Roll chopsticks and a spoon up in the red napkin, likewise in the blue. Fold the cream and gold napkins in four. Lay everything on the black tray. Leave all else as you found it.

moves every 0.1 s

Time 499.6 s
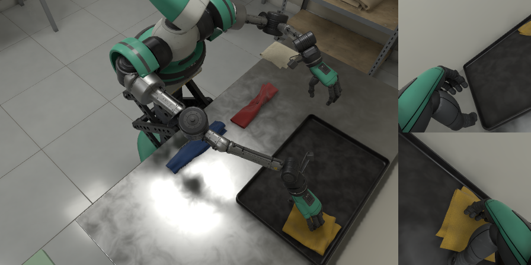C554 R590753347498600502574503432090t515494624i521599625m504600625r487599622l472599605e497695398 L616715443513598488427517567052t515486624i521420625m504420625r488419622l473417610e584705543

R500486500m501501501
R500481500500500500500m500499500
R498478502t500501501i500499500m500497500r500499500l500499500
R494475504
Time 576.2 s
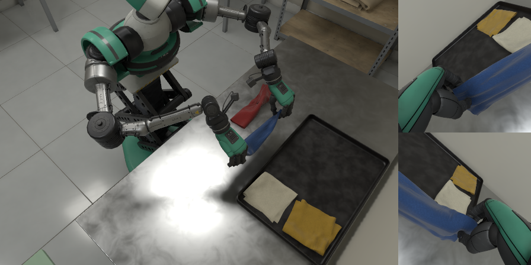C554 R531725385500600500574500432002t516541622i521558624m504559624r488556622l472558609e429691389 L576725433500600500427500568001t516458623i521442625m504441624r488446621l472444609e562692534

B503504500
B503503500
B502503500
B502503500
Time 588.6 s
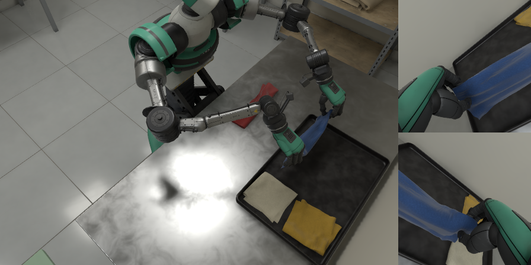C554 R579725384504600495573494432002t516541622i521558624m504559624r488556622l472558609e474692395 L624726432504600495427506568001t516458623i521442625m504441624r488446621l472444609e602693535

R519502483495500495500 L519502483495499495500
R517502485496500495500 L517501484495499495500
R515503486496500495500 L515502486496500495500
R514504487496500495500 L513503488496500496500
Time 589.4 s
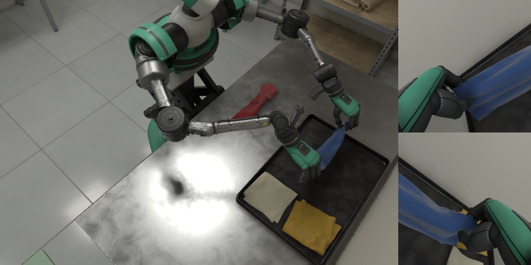C554 R592728373517597485572477434002t516541622i521558624m504559624r488556622l472558609e480694397 L637729420517597484429523566001t516458623i521442625m504441624r488446621l472444609e601695529

R503505497497500497500 L503505497497500497500
R502506499497500497500 L502506498497500497500
R500508500498500497500 L500508500498500498500
R499510501498500497500 L498509501498500498500
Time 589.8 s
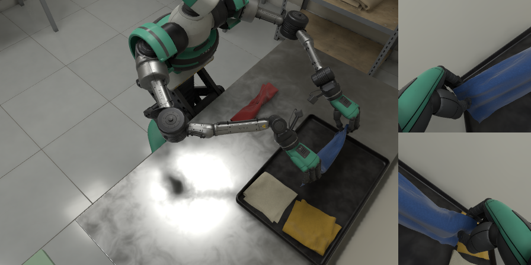C554 R593731372521596481571472435002t516541622i521558624m504559625r488556622l472558609e479696397 L638732419521596481430528565001t516458623i521442625m504441624r488446621l472444609e600697529

R497511502 L497511503498500498500
R496511503499501499500t500503499 L497511503
R495509505 L496509505
R494507506500500500500 L494508506
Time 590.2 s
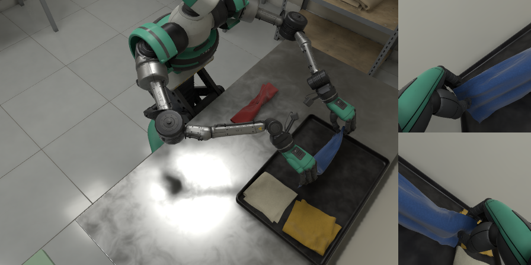C554 R592736373523595479570469435002t516542622i521558624m504559625r488556622l472558609e477699397 L636737420522595479430531565001t516458623i521442625m504441624r488446621l472444609e600700531

R492506507501500501500 L491506508
R490506509 L490505510501499501500
R489505510501500502500 L490505510502500502500
R489505510502500502500 L490505510502500502500
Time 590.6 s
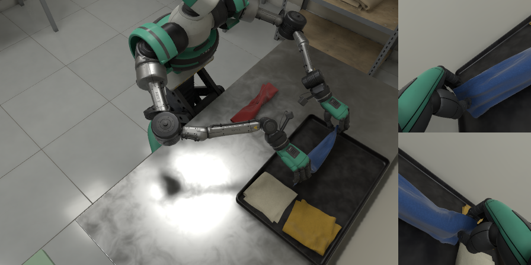C554 R588739377521596480570471435002t516542622i521558624m504559625r488556622l472558609e474701397 L632739424521596481430529565001t516458623i521442625m504441624r488446621l472444609e601701535

R490506509502500502500 L491505509501500502500
R491506508502500502500e494498498 L491506508502500502500
R492505508502500502500 L491506508502500502500
R492505507502500502500 L491506508502500502500
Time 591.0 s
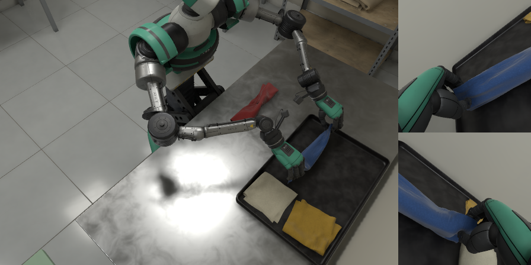C554 R584742380519597483571475434002t516542622i521558624m504559625r488556622l472558609e471700396 L628742428518597483429525566001t516458623i521442625m504441624r488446621l472444609e601702538

R492506508502500503500 L492505508503500502500e501497504
R492505507502499503500 L493504507503500503500
R495503504 L496502504
hold
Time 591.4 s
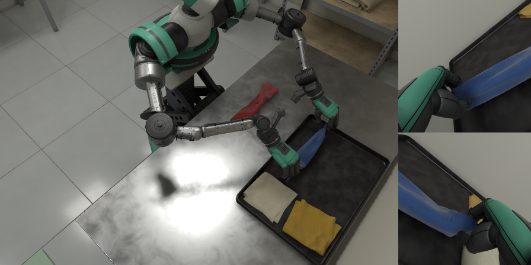C554 R581744383515598486572479434002t516542622i521558624m504559625r488556622l472558609e470701396 L625744430515598486428521566001t516458623i521442625m504441624r488446621l472444609e601702539

hold
hold
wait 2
R500498500
L500499500
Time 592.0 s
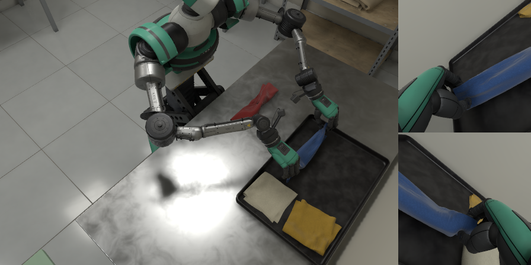C554 R581744383515598486572479434002t516542622i521558624m504559625r488556622l472558609e470701396 L625744430515598486428521566001t516458623i521442625m504441624r488446621l472444609e601702539

hold
hold
R496502503502500501500 L496502503501500501500
R493505506503500502500 L493504506502500502500
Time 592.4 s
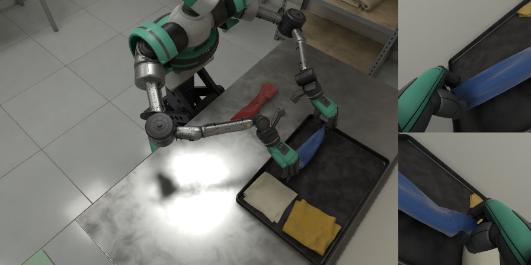C554 R580744384514598487572481434002t516542622i521558624m504559625r488556622l472558609e469701396 L624745431514598487428519566001t516458623i521442625m504441624r488446621l472444609e601702539

R492506507503501503500 L493506508503500503500
R493505506503500504500 L494506507504500504500
R495506506504500505500 L495506505504500505500
R495506505505500505500 L495505504505501505500
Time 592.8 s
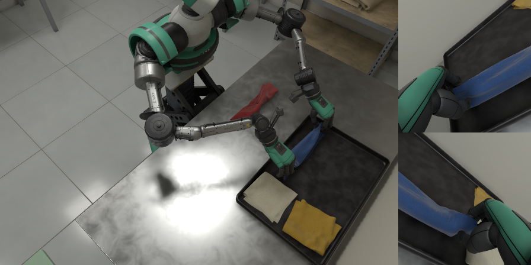C554 R577747387508599493573489433002t516542622i521558624m504559625r488556622l472558609e469701396 L621748434508599492427511567001t516458623i521442625m504441624r488446621l472444609e601702540

R496506504505500506500 L496506504506500505500
R496506503506500507500 L496506504506500506500
R497506503506500507500 L497506503506500507500
R498505502506500506500 L498505502506500507500
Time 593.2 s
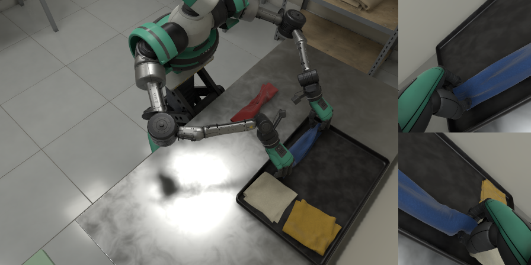C554 R575750388498600501573502432002t516542622i521558624m504559625r488556622l472558609e471701396 L620751436498600501426498568001t516458623i521442625m504441624r488446621l472444609e601702538

R500503500506500506500 L499503500506500506500
R501502499505500505500 L501502499505500505500
R502501498504500505500 L502502498504500504500
R503501497504500504500 L503502497504501504500
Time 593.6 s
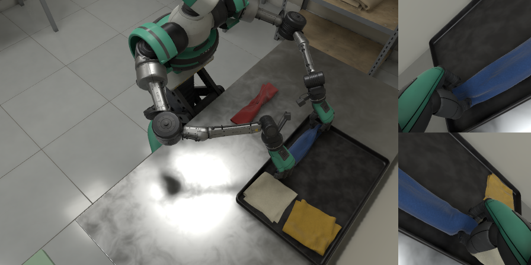C554 R575751388491599509573513433002t516542622i521558624m504559625r488556622l472558609e475701397 L620752435491599508427488567001t516458623i521442625m504441624r488446621l472444609e600701534

R505500496503500503500 L504501496504501504500
R505500496502500503500 L505501495503500503500
R503500497
R501500499501500500500
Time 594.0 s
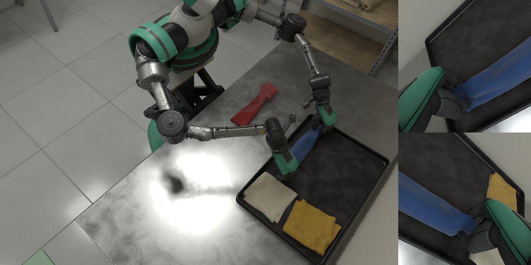C554 R577752387487599511572517433002t516542622i521558624m504559625r488556622l472558609e479700398 L621752434487598512428482567001t516458623i521443625m504441624r488446621l472444609e600701530

hold
hold
hold
hold
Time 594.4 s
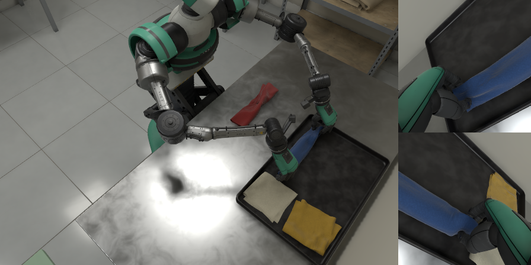C554 R577751387488599512572517433002t516542622i521558624m504559625r488556622l472558609e479700398 L621752434487599512428483567001t516458623i521443625m504441624r488446621l472444609e600701530

R500500500
R500500499
hold
R500500500
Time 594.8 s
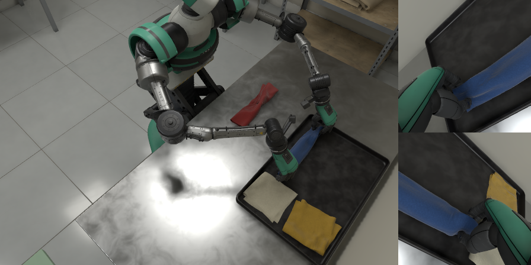C554 R577752386488599512572517433002t516542622i521558624m504559625r488556622l472558609e479700398 L621752434487599512428483567001t516458623i521443625m504441624r488446621l472444609e600701530

hold
hold
hold
R500500500499500500500 L500500500499500499500t500495498i500505499
R500500501498500499500 Lm500501500
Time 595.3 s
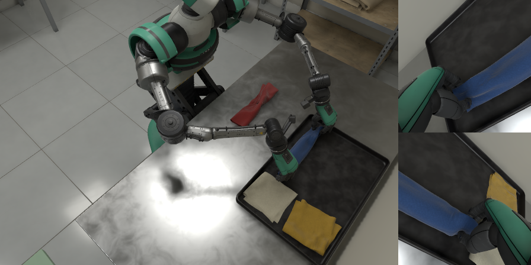C554 R577752386488599511572517433002t516542622i521558624m504559625r488556622l472558609e479700398 L621752434488599511428484567001t516458623i521443625m504441624r488446621l472444609e600701530

R500499501498500498500t500501500i500498500 L500500501498500498500t500498499i500503499r500499500l500498500
R499499500498500498500 L500500501498500498500t500504501i500499500m500499501r500495500l500495500
R499499500498500498500t500498501i500500501m500501500r500502500l500502500 L500500501498500498500t499510501i500494500m500496500r500491500l499491500
R500500501499500498500t499494502i500503501m500503501r500505500l500505500 L499500500498500498500t499509501i500496500m500498500r500494500l500495500
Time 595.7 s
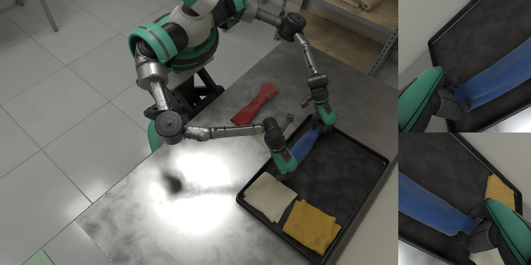C554 R577752387490599508573513433003t516540622i521558625m504559625r488556622l472558609e477701398 L621752434491599509427487567007t515462624i521441625m504440625r488441621l472439609e600701532

R500500501499500498500t499488502i500508501m500507501r500509500l500508500e497497498 Lt500513501i500493500m500494500r500492500l501492500
R499499500498500498500t499492501i500504500m500503500r500505500l500505500 L500499501499500498500t500508501i500498500m500498500r500497500l501497500e502497503
R499499500t500491501i500507500m500506500r500508500l501508500 L499499501498500498500t500510500i500494500m500494500r500493500l500493500
R499499501499500499500t500497500i500501500m500501500r500502500l501503500 Lt500502500i500497500m500497500r500497500l500497500
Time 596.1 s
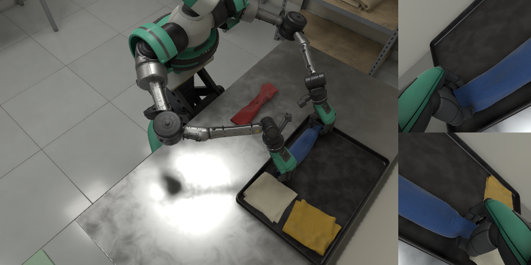C554 R577752386493600506573509432019t515530624i521564625m504565625r488565622l472566609e476700397 L621752434493600506427491568024t515475625i521435625m504435625r488434621l472432609e600701533

R500499501499500498500t500493500i500506500m500506500r500507500l500507500 L499499500499500499500t500504500i500493500m500493500r500494500l500493500
R500499500499500498500t500498500i500502500m500501500r500502500l500502500 L500499500499500499500t500501500i500497500m500497500r500497500l500497500
R500499500499500499500t500493500i500507500m500506500r500506500l500506500 L500499500498500499500t500505500i500494500m500494500r500494500l500494500
R499499500498500499500t500498500i500502500m500502500r500502500l500502500 L500499501498500498500t500502500i500498500m500498500r500498500l500498500
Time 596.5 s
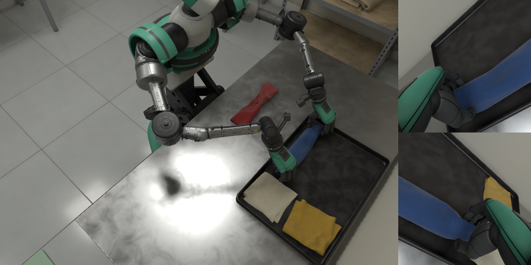C554 R577751387495600505573507432030t515524624i521569625m504569625r488570622l473572609e475700397 L621752434495600504427493568034t515478624i521429625m504429625r488428621l472426609e601701534

Rt500493500i500507500m500507500r500507500l500507500 Lt500506500i500494500m500494500r500494500l500494500
R499499501499500499500t500498500i500502500m500502500r500502500l500502500 L499500501499500499500t500502500i500498500m500498500r500498500l500498500
R500499501499500499500t500493500i500506500m500507500r500506500l500506500 L499499500499500499500t500506500i500493500m500493500r500493500l500493500
R500499500499500499500t500498500i500501500m500502500r500501500l500501500 L500498500499500499500t500502500i500498500m500498500r500498500l500498500
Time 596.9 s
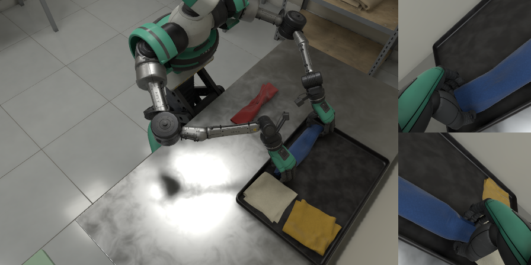C554 R577751387497600503573504432041t515519624i521575625m504575625r488575622l472578609e474700397 L621751434497600503427496568044t515483624i521424625m504424625r488423622l472421609e601701535

R500498500499500499500t500493500i500506500m500506500r500506500l500506500 L500497500499500499500t500507500i500493500m500493500r500494500l500494500
R499496500499500499500t501498500i500502500m500501500r500502500l500502500 L500496500t501502500i500498500m500498500r500498500l500499500
R499493500499500499500t501493500i500507500m500506500r500507500l500507500 L499494500499500499500t501507500i500494500m500494500r500494500l500494500
R500491501t500498500i500502500m500502500r500502500l500502500 L499491501t500502500i500498500m500498500r500498500l501498500
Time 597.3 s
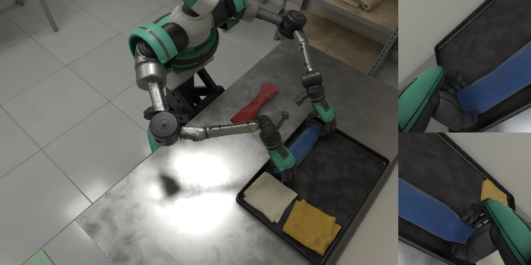C554 R576750387498600501573502432051t515514624i521580626m504580625r488581622l472583610e473700396 L621750434498600501427498568055t515488624i521418625m504418625r488418622l472415610e601701536

R500489501500500499500t500494500i500506500m500507500r500506500l500506499 L499489501499500499500t500506500i500494500m500494500r500494500l501497500
R500488501499500499500t500498500i500502500m500502500r500502500l500501500 L500487501t500502500i500498500m500498500r500498500
R499485501499500499500t500493500i500507500m500507500r500507500l500505499 L499485501t500506500i500495500m500495500r500494500l500497499
R498483501t500498500i500502500m500502500r500502500l500501500 L499483501500500499500t500503500i500498500m500498500r500498500l500497499
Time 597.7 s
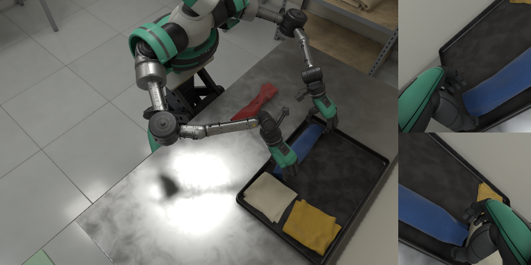C554 R577744387500600500573500432062t515508624i521585626m504585625r488586622l472588609e473699396 L621745434499600500427499568065t515493625i521413625m504413625r488413622l473412609e601699537

R497483501t500493500i500506500m500506500r500506500l501503499 L498483502t500505500i500495500m500495500r500495500l500494498
R497483502t500497500i500502500m500503500r500502500l501501500 L498483503t500502500i500497500m500497500r500498500l500497499
R496483504t500495500i500505500m500505500r500505499l500503499 L496483504t500504500i500496500m500496500r500496500l500497499
R493484507l500504499 L493484507
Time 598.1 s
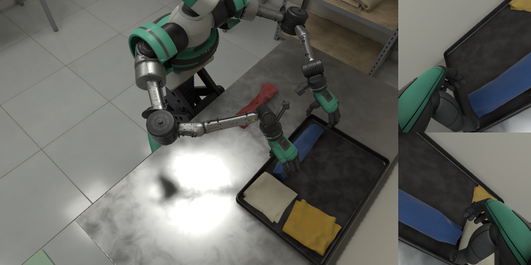C554 R575737388500600500573500432073t515503625i521590626m504591625r488591622l473591608e472696395 L620737435500600500427500568074t515497625i521409625m504409625r488408622l473407608e602697537

R488484511t500497500i500503500m500503500r500503500l500504498 L488484511t500503500i500498500m500497500r500497500l500498499e503492510
R484484515t500497500i500503500m500503500r500503500l499505498e488492496 L484484515t500503500i500498500r500497500l500498499e503492513
R481484518m500502500e486492496 L481484518t500502500m500498500r500498500e502494515
R481485518500500500500e486494497 L481485519500500500500e501495515
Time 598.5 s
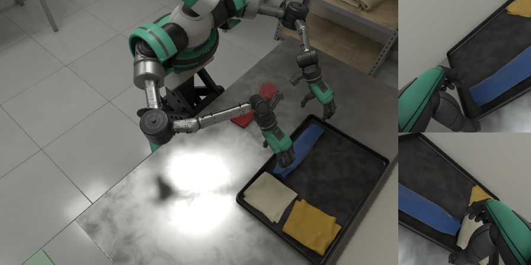C554 R569730394500600500573500432081t515499625i521595626m504595625r488595621l473593608e467693394 L614730441500600500427500568080t515501625i522406625m504406625r487405622l473406608e603694543

R487491512 L487491512
Rl500503499
L500501500
hold
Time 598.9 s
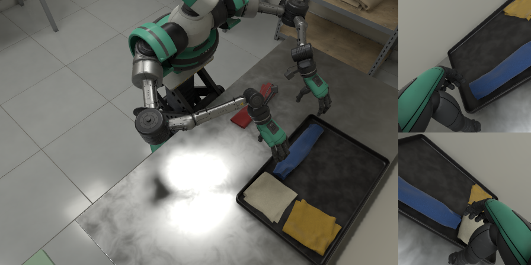C554 R566728397500600500573500432081t515499625i521595626m504595625r488595621l472595607e464693393 L610728444500600500427500568081t515502625i522406625m504405625r487405622l473406607e603694545

hold
hold
R500498501
R500498501
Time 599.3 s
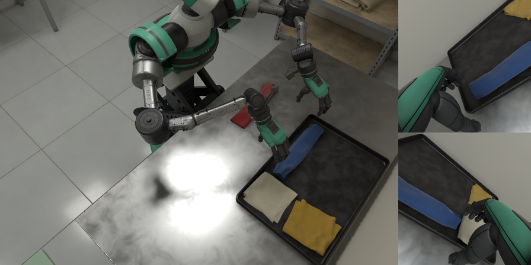C554 R566728397500600500573500432081t515499625i521595626m504595625r488595621l472596606e465693393 L610728444500600500427500568081t515502625i522406625m504405625r487405622l473406607e603694545

R500499501
hold
hold
B497501500
B488505500
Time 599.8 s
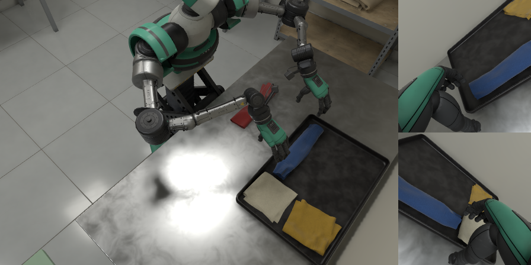C554 R565728397500600500573500432081t515499625i521595626m504595625r488595621l472596606e464693394 L610729445500600500427500568081t515502625i522406625m504405625r487405622l473406607e603694545

B475510500
B463514500
B453518499
B446521499
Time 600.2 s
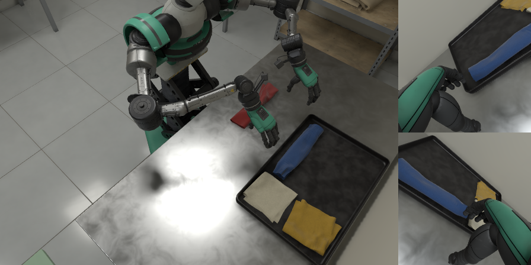C554 R557728414500600500573500432081t515499625i521595626m504595625r488595621l472596606e457693408 L602728461500600500427500568081t515502625i522406625m504405625r487405622l473406607e596693559

B443522499
B443522500
B446521500
B452518500
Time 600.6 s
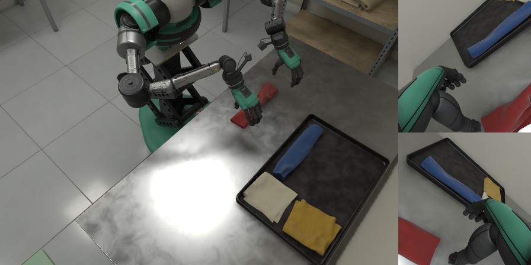C554 R545728438500600500573500432081t515499625i521595626m504595625r488595621l472596606e446693431 L590728485500600500427500568081t515502625i522406625m504405625r487405622l473406607e585694583

B461515500
B472511500
B485506499
hold
